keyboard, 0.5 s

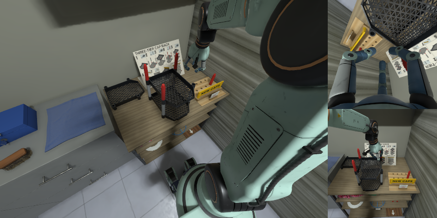R 159 360 528, 1 95 30, -68 -22 70, 35, tips 0 -25 147, 22 13 147, -22 13 147. Base. Camera 691, 0 82 57, 100 0 0

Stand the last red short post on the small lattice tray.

> d86 f46 w69 i1 e5 x1
